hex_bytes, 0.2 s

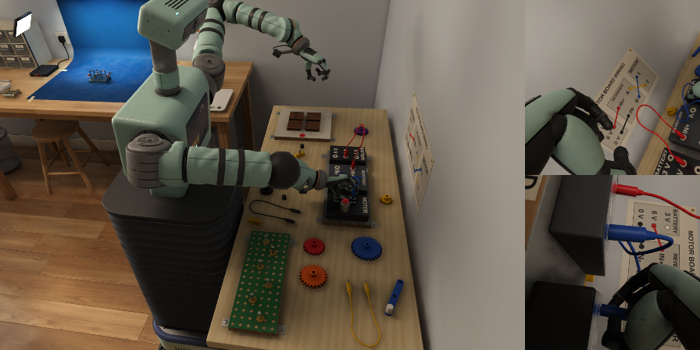R 249 850 881, 63 58 -51, 75 -29 59, 0, tips 9 32 88, 15 49 93, 6 38 52. L 158 585 1174, 22 96 -19, -74 29 61, 14, tips 14 -21 91, 14 -59 92, 5 -36 63. Base. Camera 907, -4 64 77, 100 6 0

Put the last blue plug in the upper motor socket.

7EA8127E285F801797FFF8008008008077EB7E9800800800800800800800800800D28800800800800800800800800800800800800
